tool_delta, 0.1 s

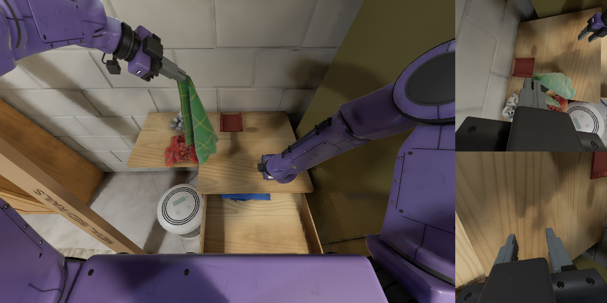R 160 589 342, -4 85 53, -6 -53 85, 46. L -138 226 430, 58 71 39, -1 49 -87, 2. Base. Head 0 54. Camera 1529, 0 81 58, 100 0 0

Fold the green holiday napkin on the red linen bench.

R500500500 L526476527501500500498 B500500500 E500499
